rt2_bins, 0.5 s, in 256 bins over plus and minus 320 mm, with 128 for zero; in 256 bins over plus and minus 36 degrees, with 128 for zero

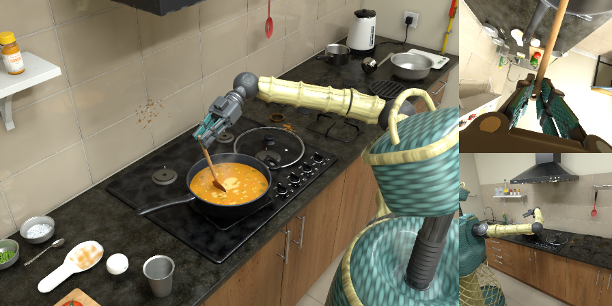R 658 -448 319, 30 87 -39, -95 32 -1, 15. Base. Camera 162 608 1098, 29 -76 -58, -94 -35 -1

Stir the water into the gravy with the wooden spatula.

0 120 124 127 129 128 128 254 128 128 128
